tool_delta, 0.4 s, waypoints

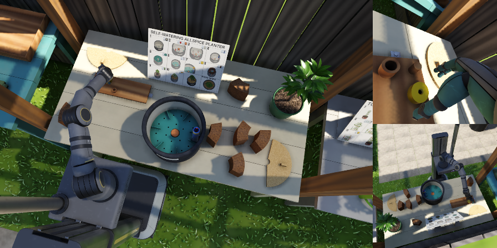R -454 1331 673, 0 100 0, -44 0 90, 80, tips 13 -7 104, 19 86 105, 5 85 106. Base. Camera 1395, 0 96 28, 100 0 0

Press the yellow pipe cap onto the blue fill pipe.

R501500515500500500496t500507500i501498500m500499500 B500500500
